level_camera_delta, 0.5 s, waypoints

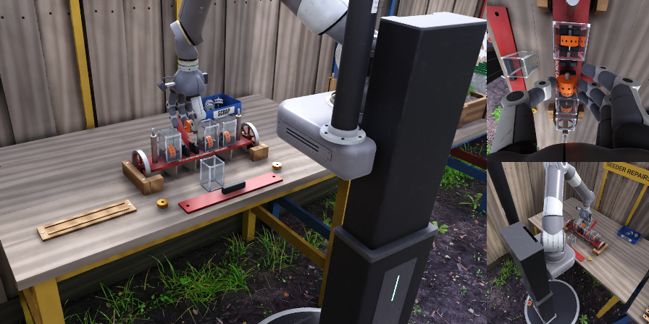R -146 555 1280, 0 100 0, -59 0 81, 33, tips 0 -31 175, 30 33 178, 0 25 179, -30 32 178. Base. Camera 719, 2 47 88, 100 -4 0

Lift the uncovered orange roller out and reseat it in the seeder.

R500533501500500501486t500508498i500499500m500487496r500500500 B500500500
